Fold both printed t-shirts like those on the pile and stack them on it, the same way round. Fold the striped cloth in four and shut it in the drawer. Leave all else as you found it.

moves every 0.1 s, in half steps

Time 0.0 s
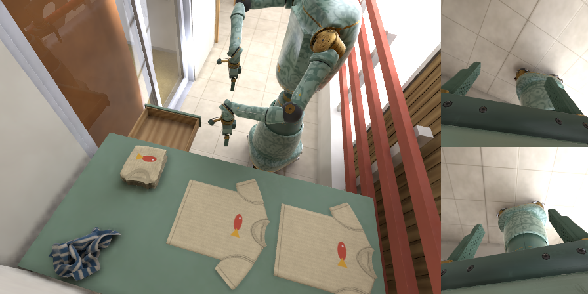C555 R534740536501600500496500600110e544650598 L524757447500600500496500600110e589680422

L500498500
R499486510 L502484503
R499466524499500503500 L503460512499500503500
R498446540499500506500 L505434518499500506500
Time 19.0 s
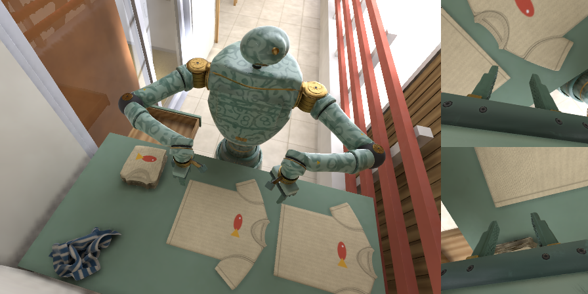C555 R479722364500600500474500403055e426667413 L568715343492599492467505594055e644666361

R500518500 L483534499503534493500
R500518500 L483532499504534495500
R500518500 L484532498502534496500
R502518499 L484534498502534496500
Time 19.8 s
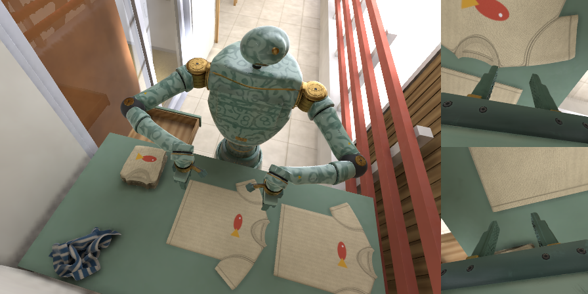C555 R479731363500600500474500403055e427673413 L561730342499600500518500598055e633677357

R500512500 L490522499501522497500
L494512502499512498500
L498504501500504500500
hold
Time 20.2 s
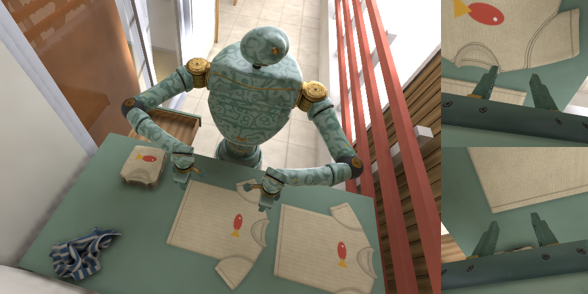C555 R479732363500600500474500403055e427674413 L559732341500600500526500597055e631679356

L501498502500500500500
R500500500
R502516499 L500514500
R503538501 L503536498
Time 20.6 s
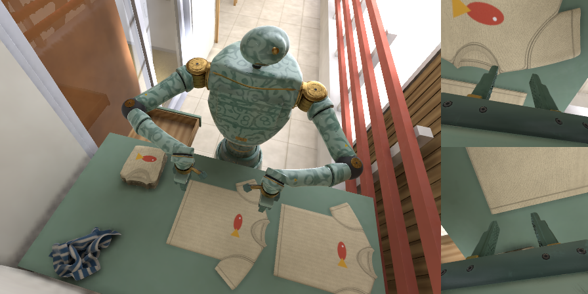C555 R479734363500600500474500403055e427674413 L560735341500600500526500597055e631680357

R504560499 L506558498
R505576497 L509574499
R505572497 L507570500
R503556498 L506554498
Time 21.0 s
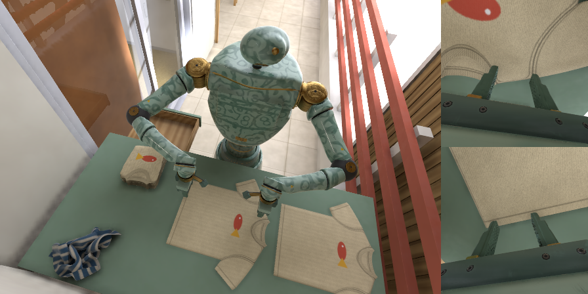C555 R480749362500600500474500403055e429683413 L561749341500600500526500597055e631689359

R502536499 L504536499
R500522500 L501522502e498520508
R501514502 L498514501
R501512502 L500512500
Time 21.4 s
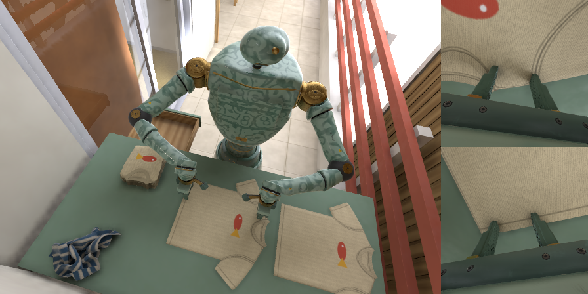C555 R480754362500600500474500403055e431687413 L561754341500600500526500597055e631693361

hold
hold
hold
R500504500500498500493 L501506502499500498493
L501502502
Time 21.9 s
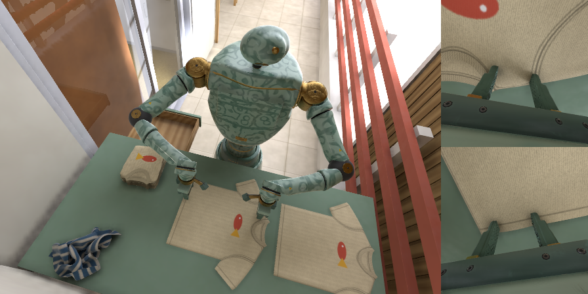C555 R480754362500600500475500403049e431687413 L561754341500600499526501597053e631693361

R500502500500500500493 L501502502502500499500
L502502499502500499493
R500502500500500500493 L502502499500500500500
L501502502500500500493
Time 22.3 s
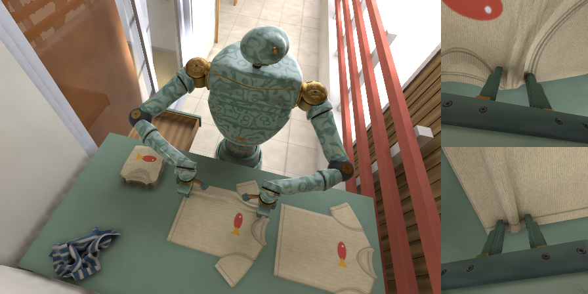C555 R481754362500600500475500403035e431687413 L561754341500600500526500596041e631693361

R500502500500500500493
L501502502500500500493
R498502501500500500493
L500502500500500500493
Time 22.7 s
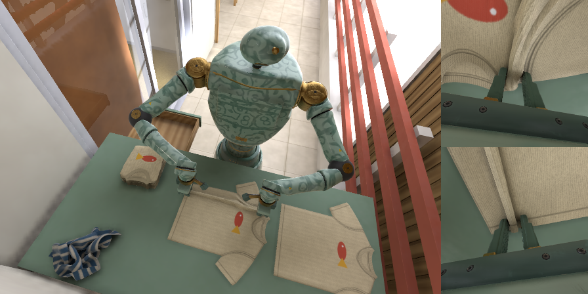C555 R480754362500600500475500403021e431687413 L561754341500600500526500596028e631693361

R500502500500500500493
L501502502500498500493
R499502503500500500494
L501502502502500499495
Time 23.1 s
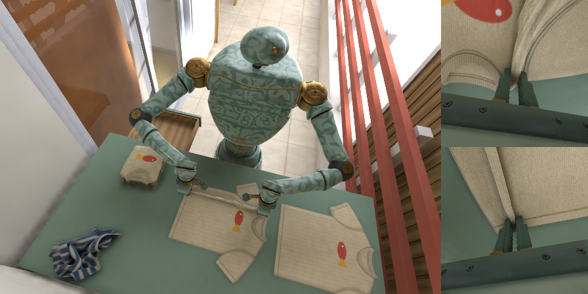C555 R480754362500600500475500403008e431687413 L561754341500600499526501597014e631693361

R500504500500502500497
L502502499500500500497
R498502501500500500497
L500502500500500500497
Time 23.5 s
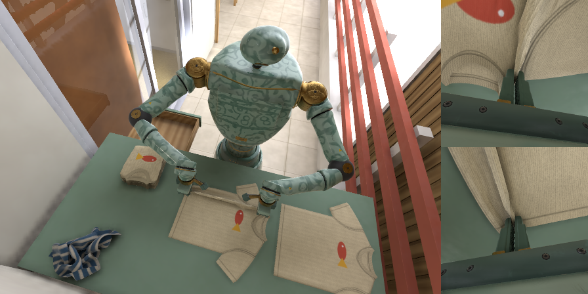C555 R480754362500600500474500403004e431687413 L561754341500600500526500597005e631693361

hold
hold
R499490496 L500486493
R497476488 L497470485
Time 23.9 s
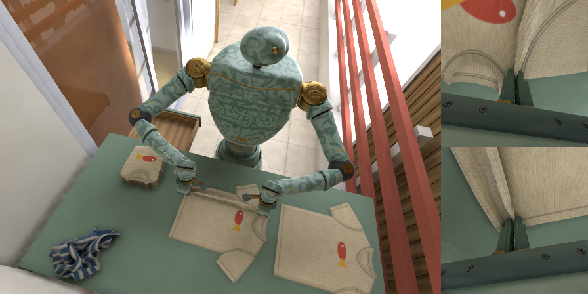C555 R480753361500600500475500403004e431686413 L561752340500600500526500597004e631692361

R495462482 L495452477
R495452477 L492442474
R495450477 L491438472
R495450477 L493436471
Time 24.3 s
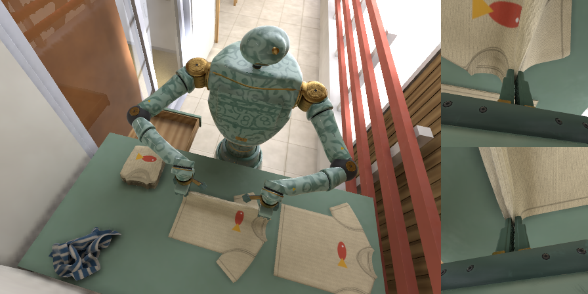C555 R479743356500600500475500403004e431681410 L559740334500600500526500597004e629685357

R493450476 L493436471
R493450476 L492438474
R495450477 L492438474
R495452477 L494440473
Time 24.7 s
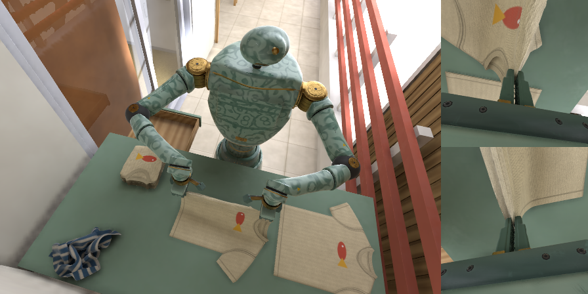C555 R478734352500600500474500403004e432675408 L558728328500600500526500597004e626677355

R497460481 L495452477
R498472487 L495466484
R498486494 L497480492
hold
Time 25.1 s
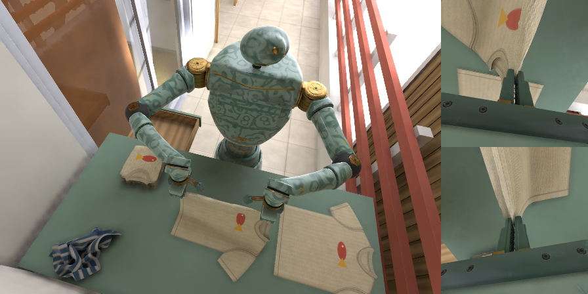C555 R477728348500600500474500403004e433672406 L557720325500600500526500597004e623672353

hold
hold
hold
hold
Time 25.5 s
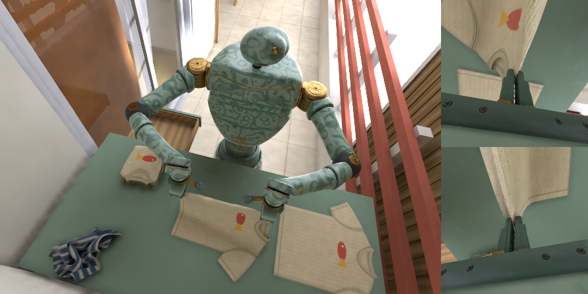C555 R477728348500600500474500403004e433672406 L557720325500600500526500597004e623672353

hold
hold
hold
hold
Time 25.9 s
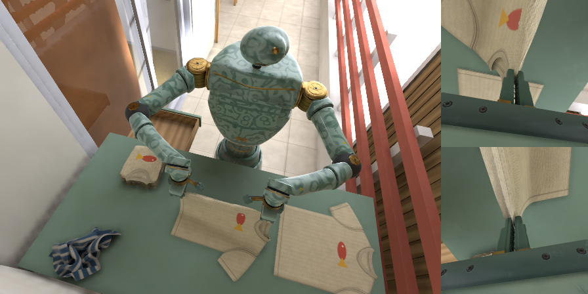C555 R477728348500600500474500403004e433672406 L557720325500600500526500597004e623672353

hold
hold
hold
hold
R501500502498500501500 L500500500
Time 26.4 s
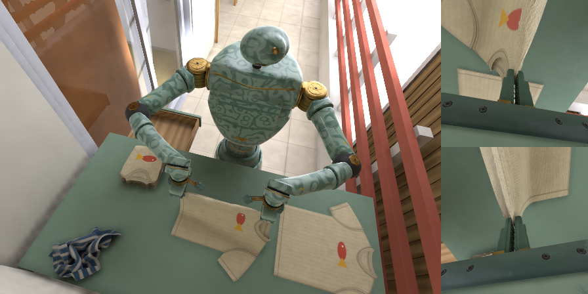C555 R477728348500600500474500403004e433672406 L557720325500600500526500597004e623672353

R500504500492500503500 L501504497492500503500
R498508501484500505500 L501508497483500504500
R499514506476500507500 L502512499476500507500
R501520509471500507500 L502516503471500507500
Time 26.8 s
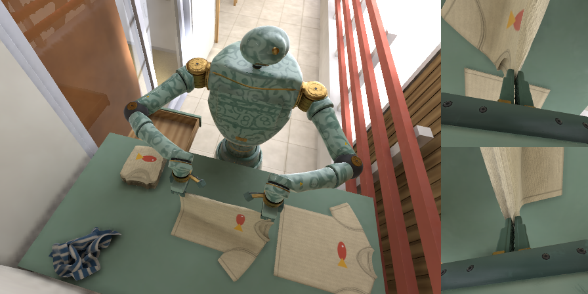C555 R477730349496599486475486404004e431674409 L557722324496599486525514596004e626675354

R504524517474500505500 L503524515474500508500
R507526524479500504500 L506530527480500506500
R507528529483500504500 L510530534483500504500
R508526531486500504500 L511528538485500503500
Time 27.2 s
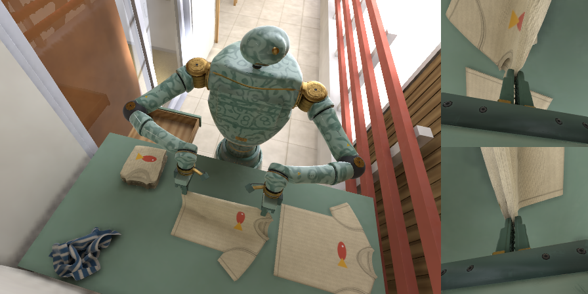C555 R478736353493596473475472407004e427679415 L558728329493596473525528593004e633680358

R508526531486500504500 L511528538488500503500
R507528532486500504500 L511528538488500503500
R507528532488500503500 L511530538486500504500e520532520
R508526531488500503500 L511528538485500503500
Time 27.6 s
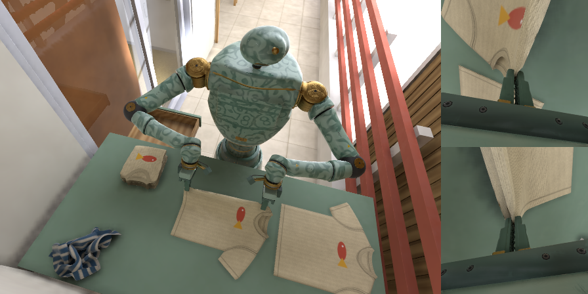C555 R480742361490592463476461411004e425684419 L561735338490592462524539589004e638686361

R508524531486500504500 L511528538487500502500
R508522533486500504500 L511528538488500503500
R509520535489500502500 L509528539489500505500
R510518537491500501500 L509528539491500504500
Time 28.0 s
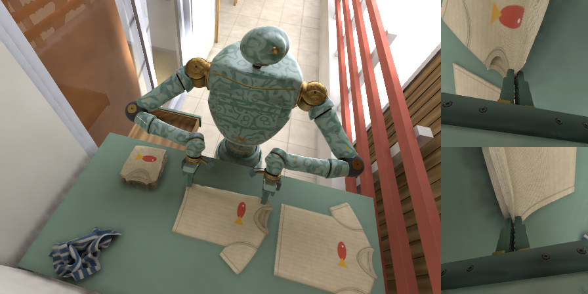C555 R482747368488588455477453415004e424689424 L563741346487588454523547585004e642691365

R511514538492500503500 L512528540493500500500
R510514541494500502500 L512528540493500500500
R510512541494500502500 L512528540494500502500
R510512541494500502500 L511528538494500502500
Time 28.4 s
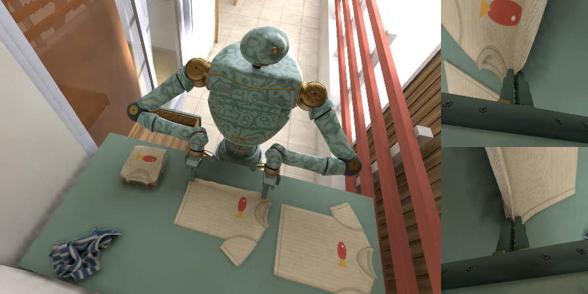C555 R484750376487586450478449417004e424693428 L565748355487586450522552583004e644697369

R509510532 L509522532
R505506523498500501500 L505516523
R503502512498500501500 L503508512498500501500
L501502504
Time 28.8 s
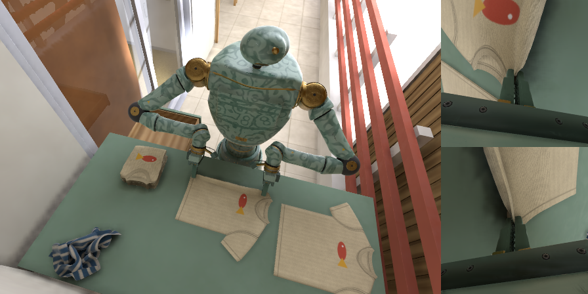C555 R485751381487585449478447418004e424695430 L566751359486585449522553582004e645700372

hold
hold
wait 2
R500498500500500500520 L500496500500500500520
R499494503 L500494500
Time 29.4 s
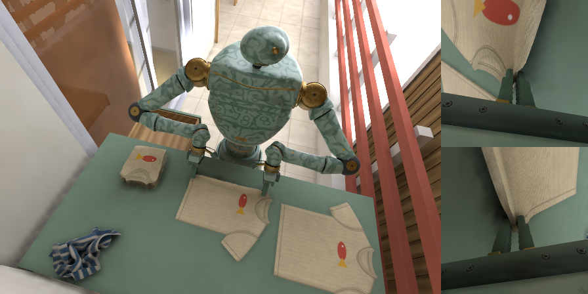C555 R485751381487585449479447418024e424695430 L566750359486585449522553582021e645700372

R499492503 L501492502
R501488504 L502488506
R503482508 L502480511
R504476514 L503474512
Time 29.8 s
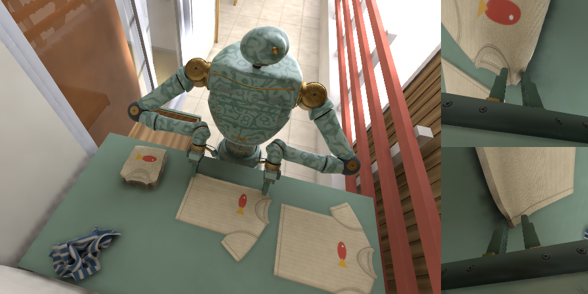C555 R486748382487585449479447418024e424695430 L567747361486585449522553582024e645700372

R503478512 L503472512
R502486506 L502482506
L499494503
hold
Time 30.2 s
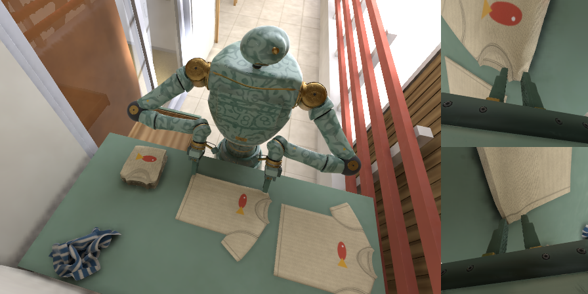C555 R486746383487585449479447418024e424694430 L567744362486585449522553582024e644699371

hold
hold
R499490491506500498518 L499490491508500497518
R496478483517500496500 L495480482516500495500
R492468474524500493500 L494472473523500492500
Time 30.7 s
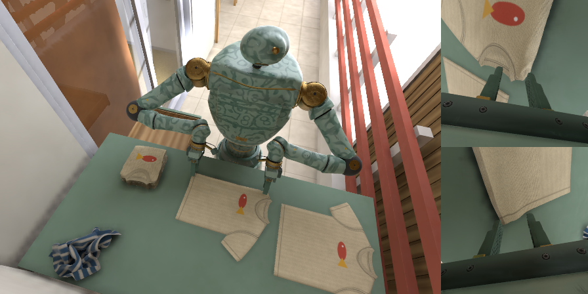C555 R486744382487587452478450416042e423691428 L567743361487587452523550584040e644696369

R491460468529500493500 L491466468531500492500
R490458459531500492500 L490462459531500492500
R490460452531500492500 L486464449531500492500
R488464438529500493500 L482466437529500493500
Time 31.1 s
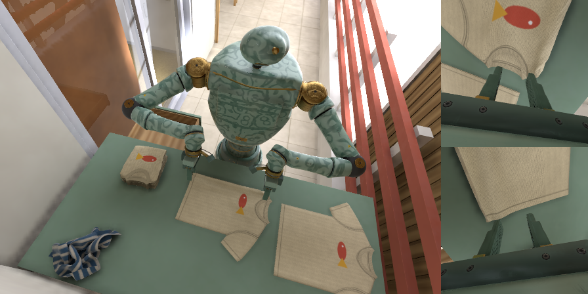C555 R483735372493596474475473407042e423681421 L564735351494596474525526593042e640687362

R488468427526500492500 L480470429527500494500
R486470421524500493500 L480472422526500495500
R484474422523500495500 L480474422523500495500
R487478437518502495500 L482480437518500495500
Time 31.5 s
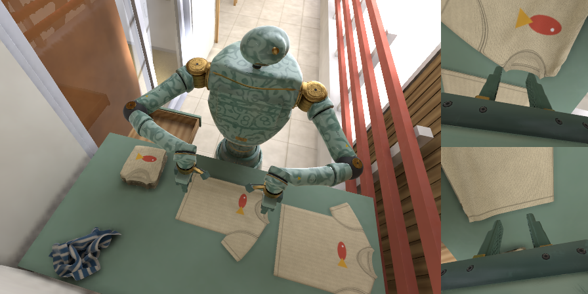C555 R480729356498600494475493403042e430675410 L560729334499600494526506596042e630681357

R490484456512502497500 L489486457512500497500
R495492477506500498500 L496492479506500498500
hold
L500500500
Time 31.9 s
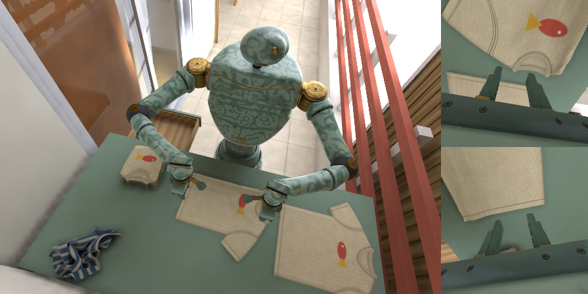C555 R479727349500600500474500403042e434674406 L558727328500600501526499596042e625679355

hold
R500502500 L500504500
R499518498 L501518497
R497538495 L502536492
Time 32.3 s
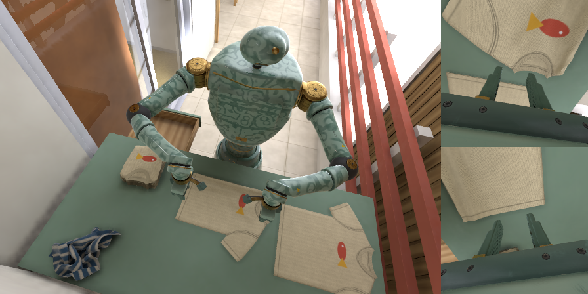C555 R479728349500600500474500403042e434675406 L558728328500600500526500596042e625680355

R493556493 L500554486
R494566492 L498566482
R494572492 L496570483
R492570491 L496568483
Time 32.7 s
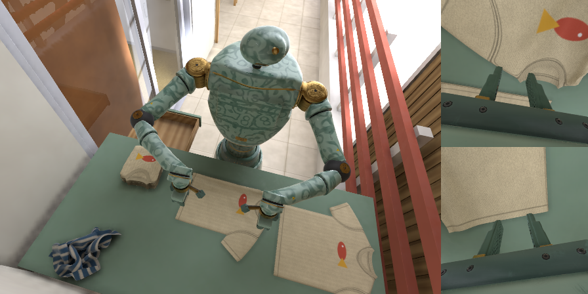C555 R478740347500600500474500403042e436683406 L557740325500600501526499596042e622688356

R493558493 L498556487
R497542495 L499540491
R499526498 L501526494
R500518500 L500518500
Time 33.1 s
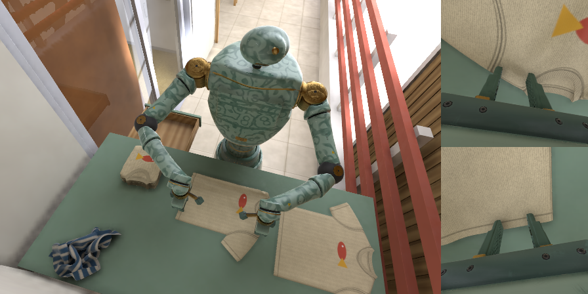C555 R477752346500600500474500403042e438689406 L557751322500600500526500596042e620693358

R501514502 L500514500
R501510502 L500510500
hold
L501504502
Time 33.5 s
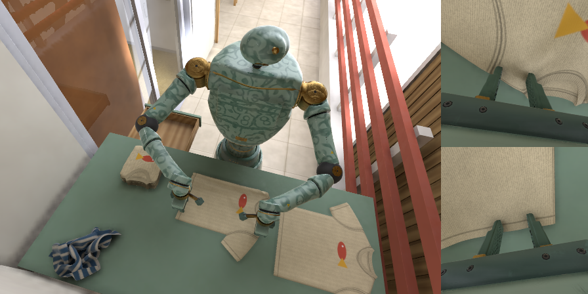C555 R477754346500600499474499403042e438690407 L557754322500600500526500596042e619694358

hold
hold
R502502511500500500493 L502504511500500500493
R505502518 L505504518
R506502520500500500493 L507504522502498499493
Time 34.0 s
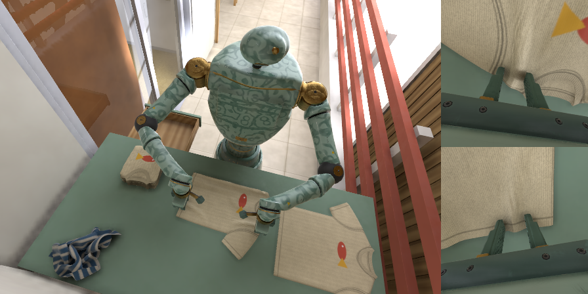C555 R477754348500600499474499403028e437690407 L558754324500600500526500597030e621694359

R504502517 L505504518
R502502511500500500493 L502504511500500500493
L502504506
R499502503502500499493 L502504503502500499493
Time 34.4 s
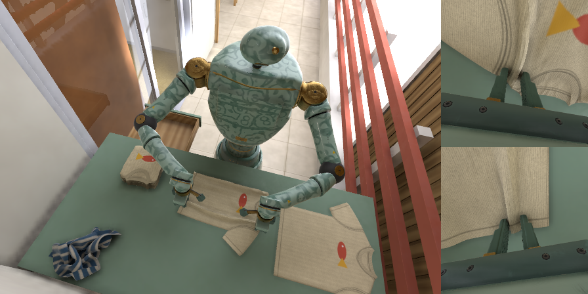C555 R478754350500600499474499403021e436690408 L558754325500600499526501597023e622694359

hold
R500502500500500500494 L501504502500500500493
hold
R501502502500500500497 L501504502500500500497
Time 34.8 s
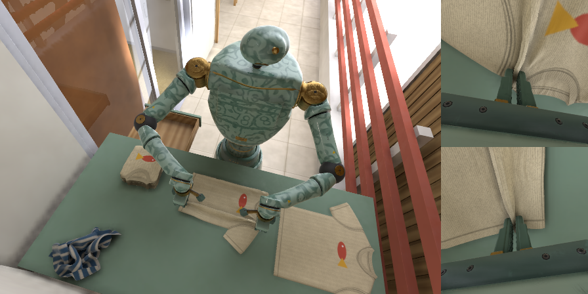C555 R478754350500600499474499403007e436690408 L558754326500600500526500597009e622694359

hold
L500504500502500499497
hold
R500502500500500500497
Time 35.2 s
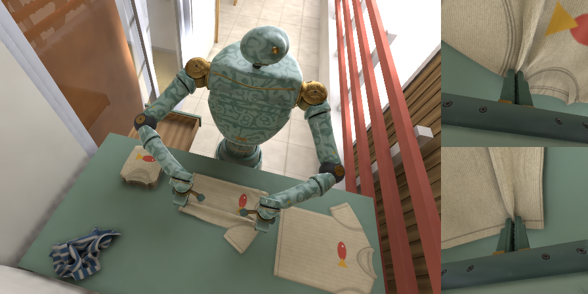C555 R478754350500600499474499403003e436690408 L558754326500600500526500597003e622694359

L501502502
R501496504 L503494505
R503486508 L503482512
R504474514 L506464520
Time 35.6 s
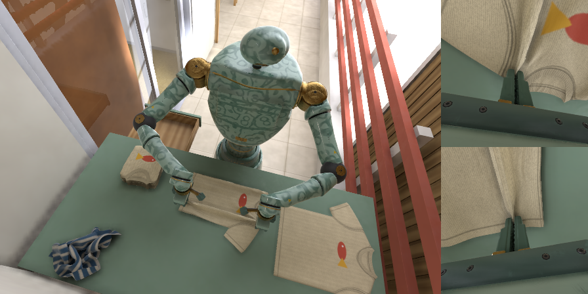C555 R478753351500600499474499403003e436689409 L558751327500600500526500597003e623694359

R505464518 L508452526
R506460520 L508448531500500500500
R506462520 L509450532
R507464522503500501500 L509452535
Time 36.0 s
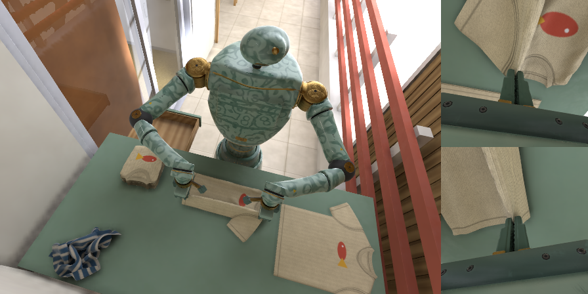C555 R479745355500600499474499403003e433685410 L560740334500600500526500597003e628688358

R509466525504500499500 L509454539503500498500
R509470528506500498500 L511456543506500498500
R508472531508500497500 L513460544509500496500
R511474531511500498500 L512462547509500496500
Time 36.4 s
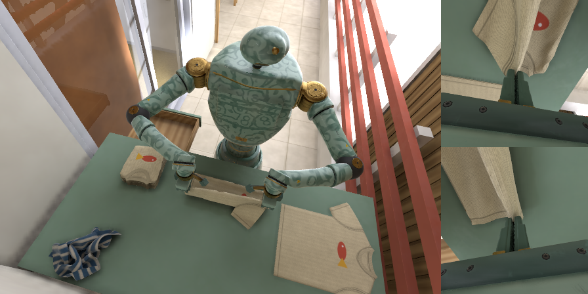C555 R481738361502600504474504403003e430680411 L563731343502600504526496597003e632681357

R511476531511500498500 L512462547511500498500
R512474533509500499500 L513464549511500498500e513478501
R510474534509500499500 L513464549511500498500
R508478531508500497500 L511468543509500496500
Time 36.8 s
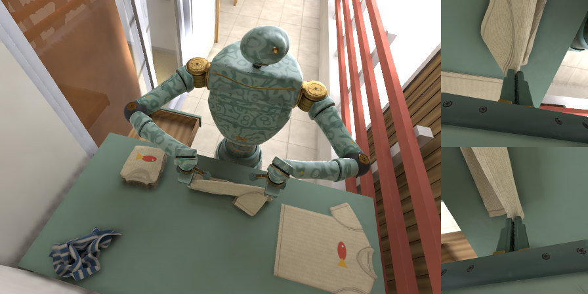C555 R484733368503599510474511404003e429676411 L565724353503599510526489596003e635676358

R505486523508500497500 L509476532508500497500
R503492512 L505486518
hold
R501498502
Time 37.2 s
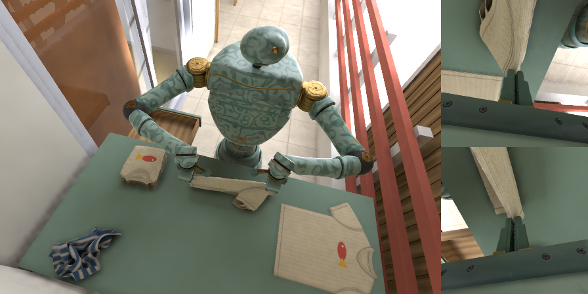C555 R484731370503599513474514404003e429674411 L566721356504599513525486596003e636673358

hold
hold
hold
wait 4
R502498503506500498500 L501494504506500498500
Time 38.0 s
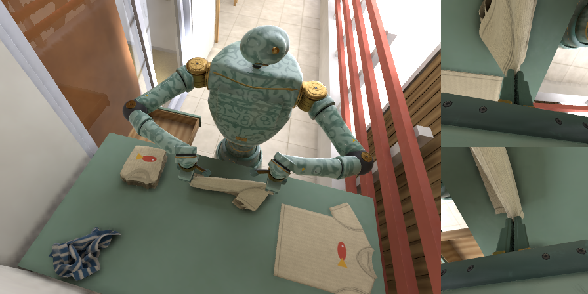C555 R484731370503599513474513404003e429674411 L566721356504599513525486596003e636673357

R503494505511500498500 L502490506512500497500
R502492506514500496500 L502488506517500496500
R500492507518500495500 L503486508518500495500
R501490509521500496500 L502484511520500494500
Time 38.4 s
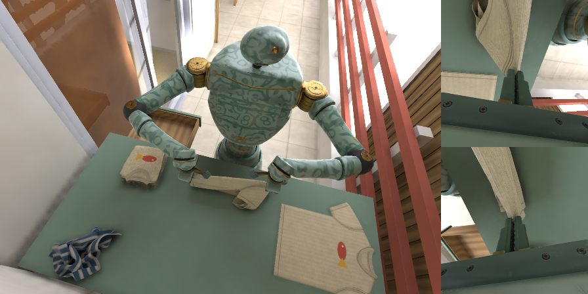C555 R485730371506598521475522406003e430673409 L567719357506597522525477594003e634670357

R503490508520500494500 L501484509520500494500
R502492506516500495500 L503488508517500496500
R501494504512500497500 L502490506511500498500
L501494504506500498500
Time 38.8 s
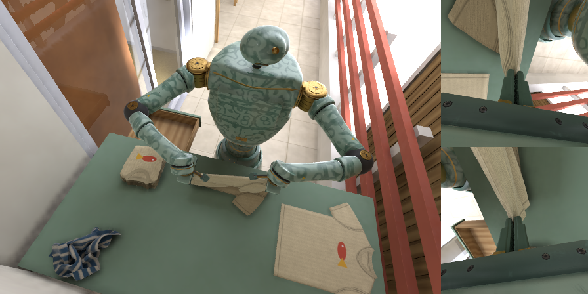C555 R485728372510593535476536410003e432672407 L567716359510593535524463590003e632668356

R501498502
hold
hold
hold
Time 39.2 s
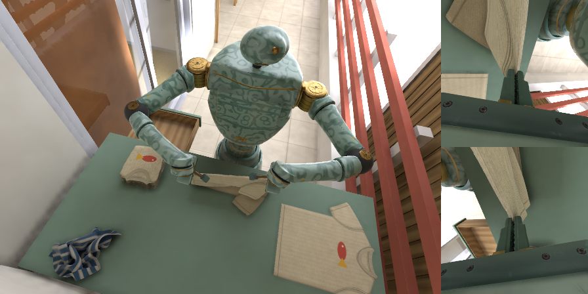C555 R485728372510593535476537410003e432671407 L567716359510593536524462590003e632668355

hold
hold
hold
hold
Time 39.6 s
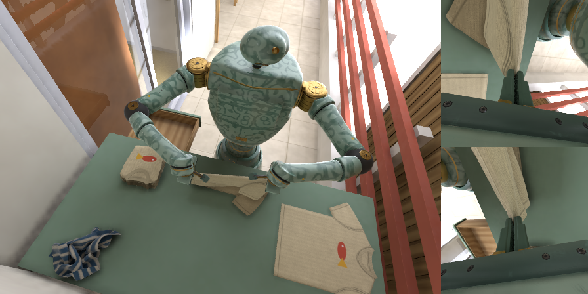C555 R485728372510593535476537410003e432671407 L567716359510593536524462590003e632668355

hold
hold
hold
hold
